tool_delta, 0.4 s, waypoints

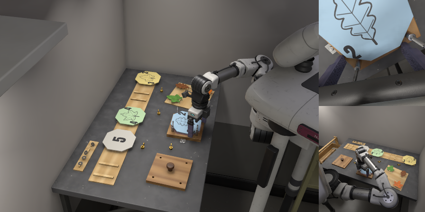R 176 952 1124, 1 100 1, 57 -1 82, 110. Base. Camera 987, 1 60 80, 100 -1 0

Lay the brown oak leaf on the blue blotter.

R500500464
